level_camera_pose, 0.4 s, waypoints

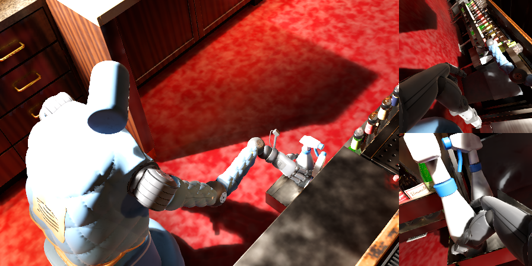R 258 1521 1010, 76 59 27, 34 0 -94, 76, tips 17 -4 124, 27 88 125, 6 90 125, -16 87 121. L -397 1550 1025, 48 -2 -88, -84 -29 -46, 71, tips 17 13 122, 29 -105 124, 6 -44 76, -13 -40 69. Camera 1626, -9 78 62, 99 11 0
R564880502576559527534500406076t500500500i500500500m500500500r500500500 L401888506548498412416471454071t500500500i500500500m500500500r500500500

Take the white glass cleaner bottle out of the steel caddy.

R565873502576559527534500406058t501532500i499482499m500490499r500496500 L404881509547502412415474454071m500500498r500500498
